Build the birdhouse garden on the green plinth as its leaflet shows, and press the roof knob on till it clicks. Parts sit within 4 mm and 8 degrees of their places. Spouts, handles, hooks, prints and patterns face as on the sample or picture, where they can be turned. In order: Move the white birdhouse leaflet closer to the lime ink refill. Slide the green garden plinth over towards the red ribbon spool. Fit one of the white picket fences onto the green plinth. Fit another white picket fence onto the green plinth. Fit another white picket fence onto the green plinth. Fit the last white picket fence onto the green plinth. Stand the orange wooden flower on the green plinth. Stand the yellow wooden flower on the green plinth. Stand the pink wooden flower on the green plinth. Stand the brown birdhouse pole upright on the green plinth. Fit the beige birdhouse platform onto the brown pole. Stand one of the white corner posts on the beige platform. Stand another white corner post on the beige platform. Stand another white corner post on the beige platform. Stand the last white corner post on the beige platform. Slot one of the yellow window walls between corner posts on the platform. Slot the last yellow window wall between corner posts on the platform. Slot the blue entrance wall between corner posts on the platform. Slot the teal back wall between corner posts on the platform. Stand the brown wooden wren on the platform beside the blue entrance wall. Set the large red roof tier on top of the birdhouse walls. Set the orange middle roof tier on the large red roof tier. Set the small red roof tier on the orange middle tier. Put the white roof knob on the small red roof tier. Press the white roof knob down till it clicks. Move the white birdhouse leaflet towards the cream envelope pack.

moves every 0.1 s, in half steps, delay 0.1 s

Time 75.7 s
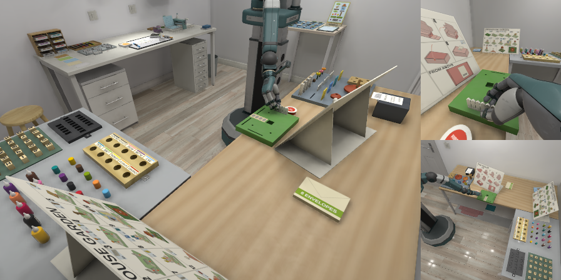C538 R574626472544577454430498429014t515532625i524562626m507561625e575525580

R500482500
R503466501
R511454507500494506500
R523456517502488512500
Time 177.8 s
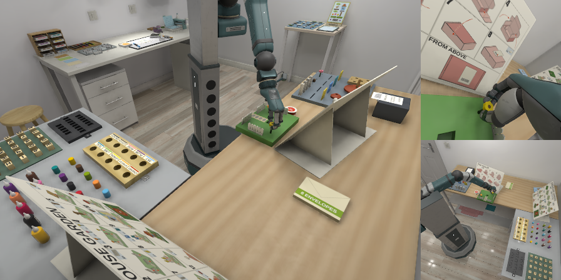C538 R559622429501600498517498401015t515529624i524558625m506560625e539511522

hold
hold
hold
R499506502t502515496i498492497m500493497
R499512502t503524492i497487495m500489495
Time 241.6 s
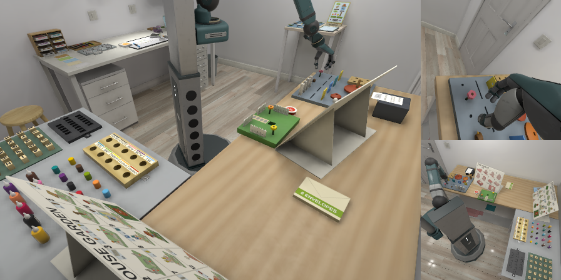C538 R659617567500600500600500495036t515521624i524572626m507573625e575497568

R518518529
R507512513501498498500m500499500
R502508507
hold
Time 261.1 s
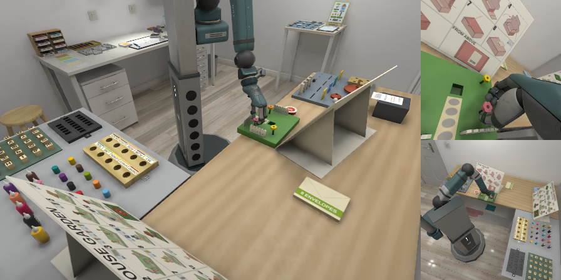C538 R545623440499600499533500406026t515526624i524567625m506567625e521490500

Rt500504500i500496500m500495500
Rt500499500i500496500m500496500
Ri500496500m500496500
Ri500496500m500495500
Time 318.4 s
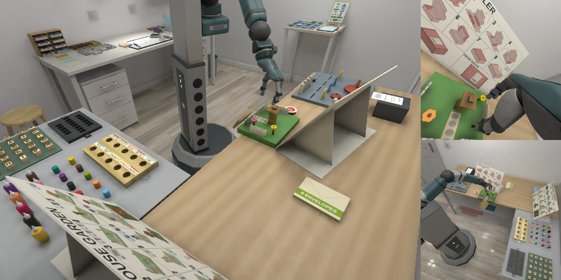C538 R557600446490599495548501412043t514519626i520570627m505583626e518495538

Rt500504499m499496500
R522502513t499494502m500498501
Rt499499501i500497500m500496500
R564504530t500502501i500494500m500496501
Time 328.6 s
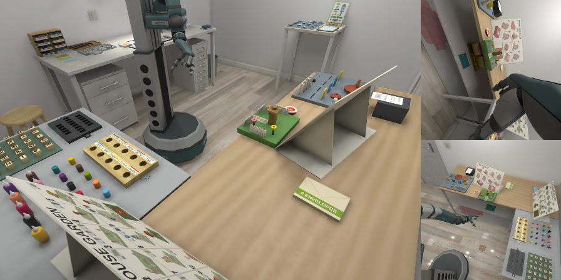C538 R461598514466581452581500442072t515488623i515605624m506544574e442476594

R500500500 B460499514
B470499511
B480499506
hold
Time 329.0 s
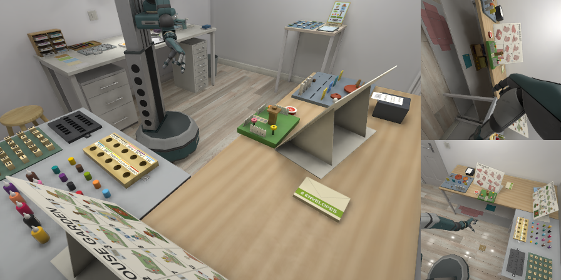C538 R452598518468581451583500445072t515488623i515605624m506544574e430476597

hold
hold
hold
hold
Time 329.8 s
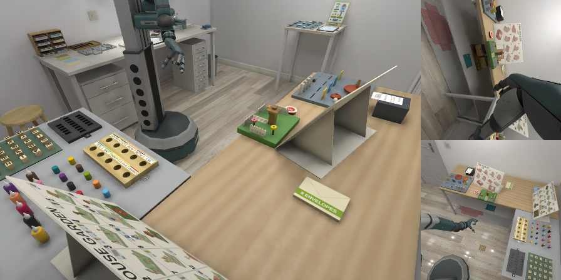C538 R452598518467581451583500444072t515488623i515605624m506544574e430476597

R500508500e500508500
R500516500e500516500
R500522500e500524502
R500528500e500528502
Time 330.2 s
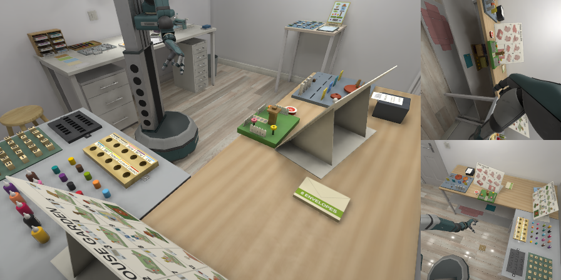C538 R452601518467581451583500444072t515488623i515605624m506544574e430479597

R500534500e500534500
R500540500e500540498
R500546500e501544496
R500550500e501548496
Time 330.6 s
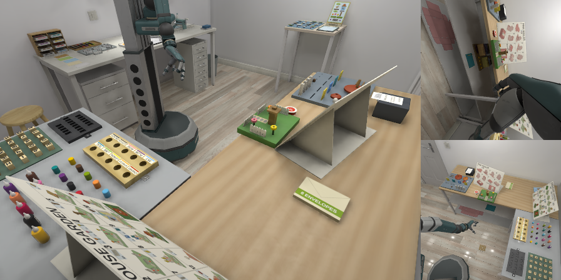C538 R452610518467581451583500444072t515488623i515605624m506544574e430487597

R500550500e501548496
R500544500e500544500
R500540500e500542502
R500544500e500544500
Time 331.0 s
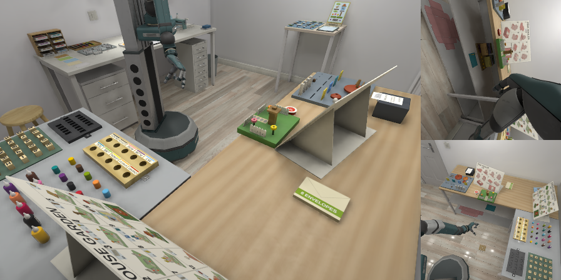C538 R452620518467581451583500444072t515488623i515605624m506544574e430497596

R500544500e500544500
R500544500e500542500
R500540500e500540502
R500540500e500542500
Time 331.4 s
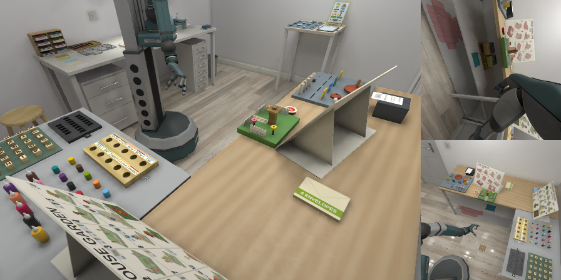C538 R452629518467581451583500444072t515488623i515605624m506544574e430506596

R500540500e500540502
R500544500e500544500
R500546500e500544500
R500544500e500544500
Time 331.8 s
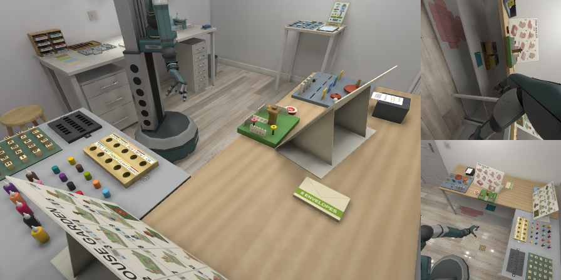C538 R452638518467581451583500444072t515488623i515605624m506544574e430516596

R500540500e500540502
R500542502e500542500
R500544502e500542500
R500542500e500542500
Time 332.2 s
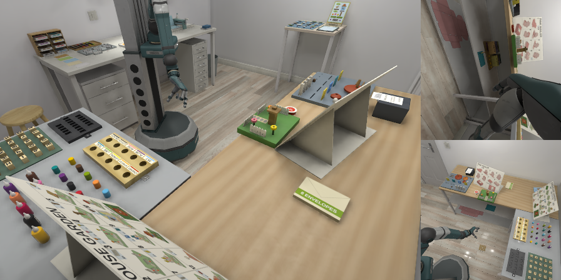C538 R452648518467581451583500444072t515488623i515605624m506544574e430525596

R500540500e500540500
R500540500e500540500
R500540500e500542500
R500540500e500540502
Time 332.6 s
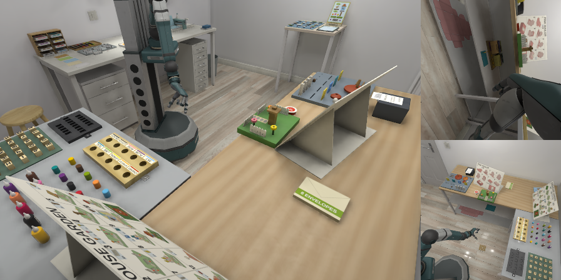C538 R452656518467581451583500444072t515488623i515605624m506544574e430533596

R500542500e500542500
R500542500e500542500
R500542500e500542500
R500540500e500542500
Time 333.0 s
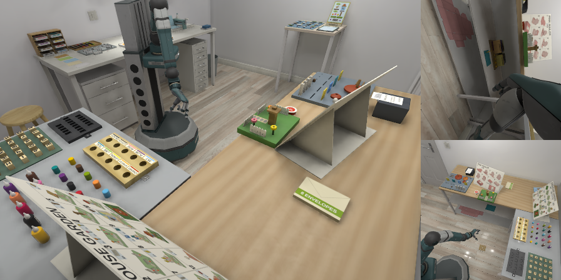C538 R452665518467581451583500444072t515488623i515605624m506544574e430542596

R500542500e500542500
R500542500e500542500
R500542500e500542500
R500540500e500542500
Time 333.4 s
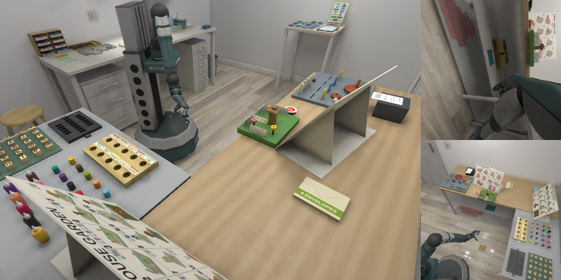C538 R452674518467581451583500444072t515488623i515605624m506544574e430551596

R500540500e500542500
R500542500e500542500
R500542500e500542500
R500540500e500540502
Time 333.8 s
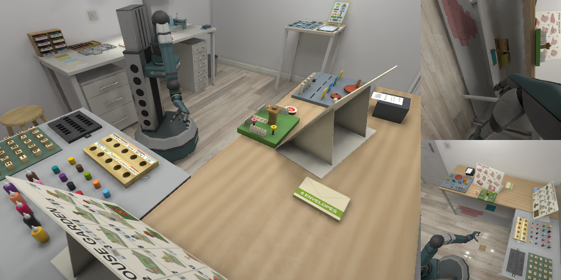C538 R452683518467581451583500444072t515488623i515605624m506544574e430560596

R500542500e500542500
R500542500e500542500
R500542500e500542500
R500538500e500538502
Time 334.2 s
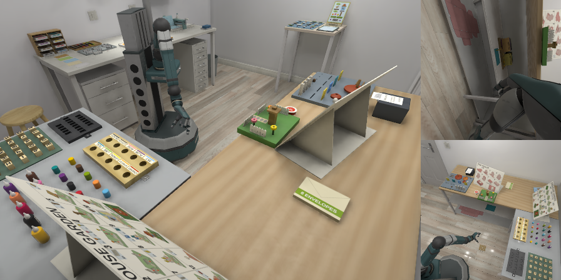C538 R452692518467581451583500444072t515488623i515605624m506544574e430569596

R500532500e499534506
R500524500e499528506
R500518502e499520504
R500512502e500512500
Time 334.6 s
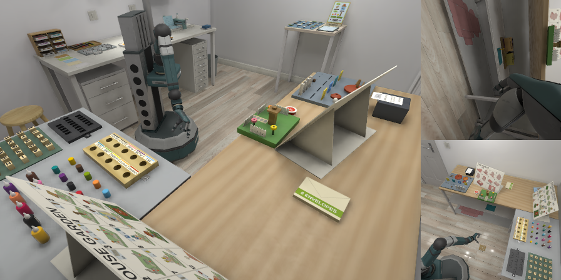C538 R452697518467581451583500444072t515488623i515605624m506544574e430575597

hold
hold
R500502500
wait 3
R500504500
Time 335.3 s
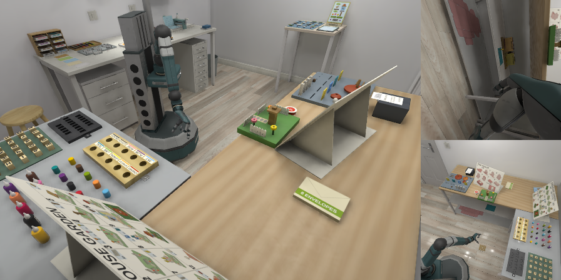C538 R452698518467581451583500444072t515488623i515605624m506544574e430575597

R500512500e500512500
R500522500e500522502
R500530500e500530502
R500534500e500536500
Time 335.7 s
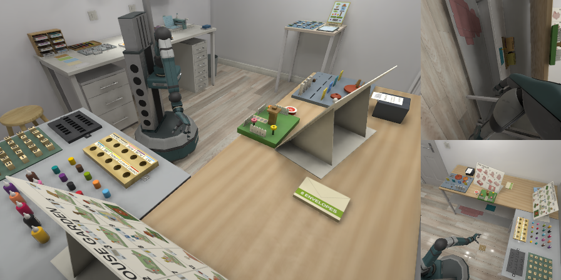C538 R452702518467581451583500444072t515488623i515605624m506544574e430580597

R500542500e500542498
R500550500e503548494
R500550500e503548494
R500544500e500542498
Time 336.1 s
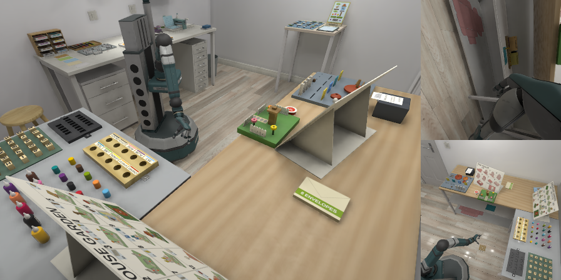C538 R452712518467581451583500444072t515488623i515605624m506544574e430589596

R500538500e500540500
R500540500e500540500
R500542500e500542500
R500540500e500542502
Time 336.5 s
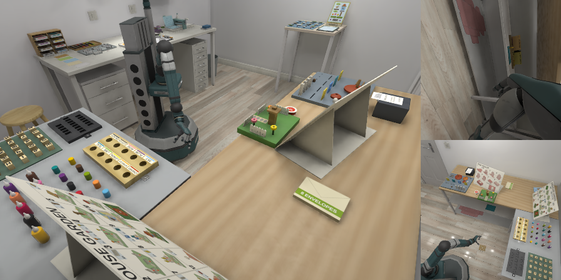C538 R452721518467581451583500444072t515488623i515605624m506544574e430598596

R500540500e500542502
R500544500e500544500
R500546500e500546498
R500542500e500544500
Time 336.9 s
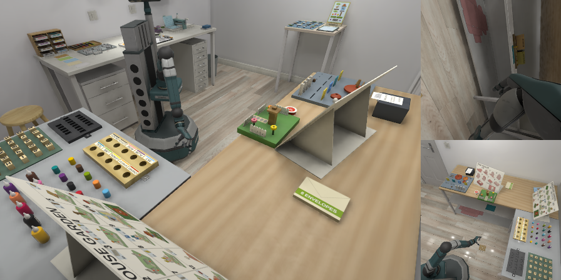C538 R452730518467581451583500444072t515488623i515605624m506544574e430607596

R500544500e500544500
R500542500e500544500
R500544500e500544500
R500544500e500544500
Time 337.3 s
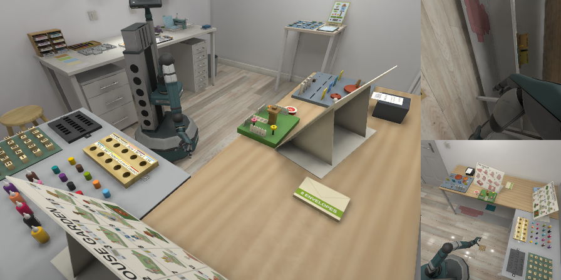C538 R452739518467581451583500444072t515488623i515605624m506544574e430616596

R500544500e500544500
R500540500e500542500
R500542500e500542500
R500544500e500544500
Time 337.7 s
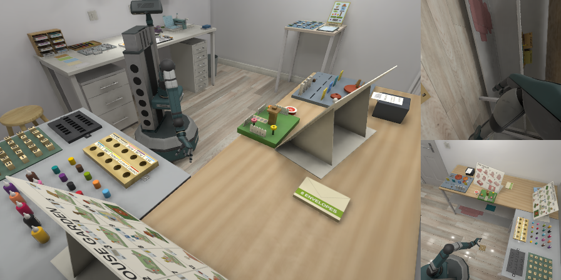C538 R452748518467581451583500444072t515488623i515605624m506544574e430626596

R500544500e500544500
R500542500e500542500
R500540500e500542500
R500540500e500542502
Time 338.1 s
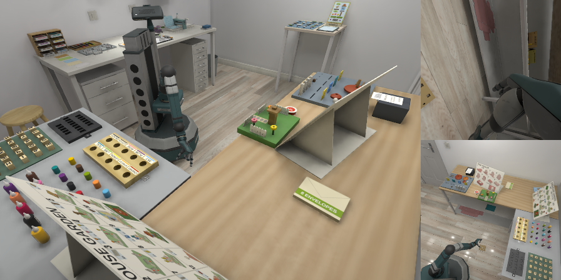C538 R452758518467581451583500444072t515488623i515605624m506544574e430635596

R500544500e500544500
R500544500e500544500
R500540500e500542502
R500534500e499538506
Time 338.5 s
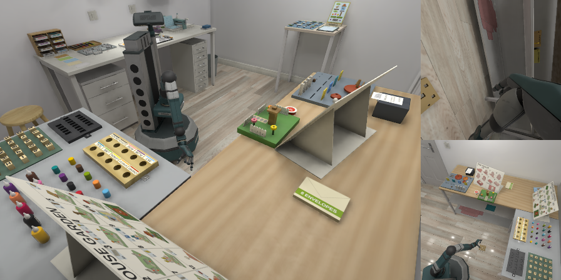C538 R452767518467581451583500444072t515488623i515605624m506544574e430644597

R500526500e499530506
R500516500e500518502
R500508500
hold
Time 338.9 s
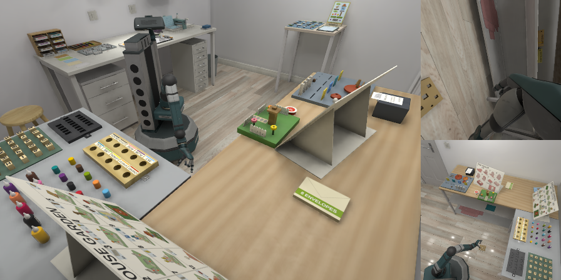C538 R452770518467581451583500444072t515488623i515605624m506544574e430648597

hold
hold
E548500
hold
hold
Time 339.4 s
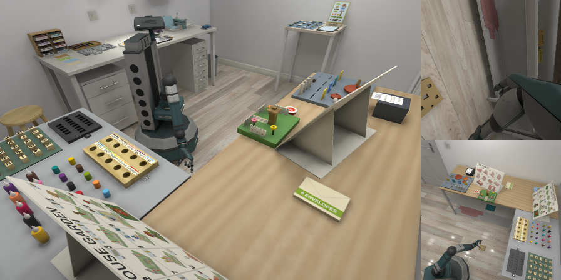C538 R452770518467581451583500444072t515488623i515605624m506544574e430648597

hold
hold
hold
hold
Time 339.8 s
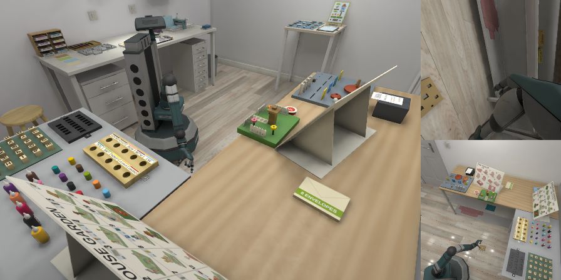C538 R452771518467581451583500444072t515488623i515605624m506544574e430648597

hold
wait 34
R502520501
R502542501
R500564500
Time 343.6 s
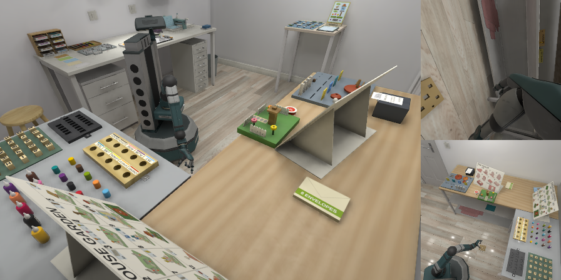C538 R452775518467581451583500444072t515488623i515605624m506544574e431651595

R501576498
R503590499501500498500
R503594499501502498500
R502596501
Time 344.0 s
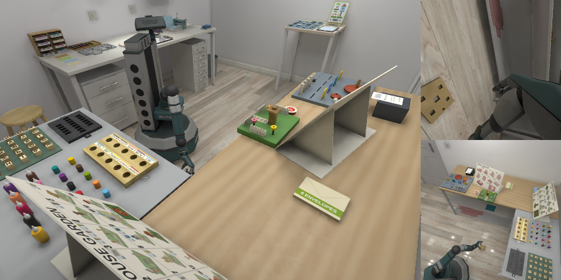C538 R452793518468581452583500444072t515488623i515605624m506544574e434665587

R502596501502500501500
R503596499
R503594499
R502586501501500498500
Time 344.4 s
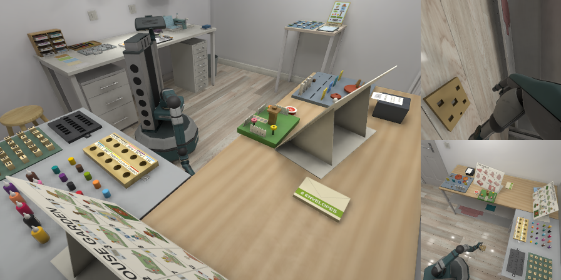C538 R452813518467582453583500444072t515488623i515605624m506544574e436684580

R504576501
R504554501
R502534501
R501518498
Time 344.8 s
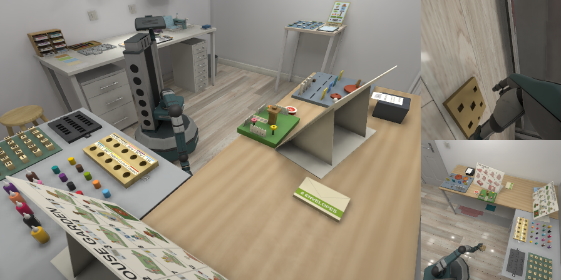C538 R453826518468582453583500444072t515488623i515605624m506544574e436695579

R500512500
hold
hold
hold
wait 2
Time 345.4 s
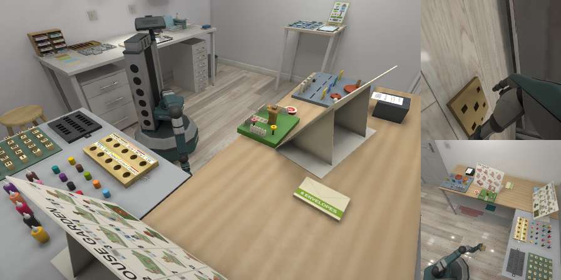C538 R453827518468582453583500444072t515488623i515605624m506544574e437697579

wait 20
R500502500
R499518497
R499534497500500500500
R498540499
R500532500
